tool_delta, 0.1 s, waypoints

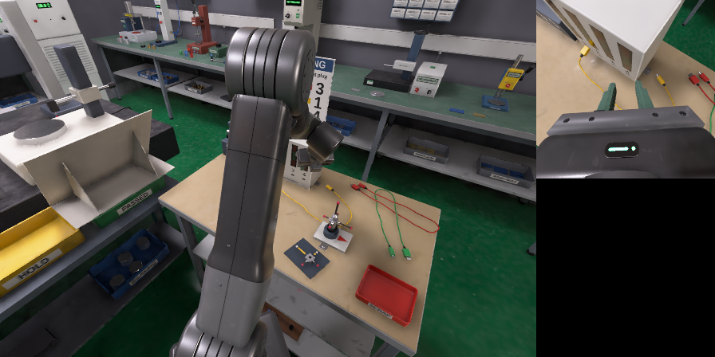R 143 531 708, -6 82 57, 100 0 10, 34. Base. Camera 681, 0 64 77, 100 0 0

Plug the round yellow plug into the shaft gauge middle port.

R491526510506499491500 B500500500
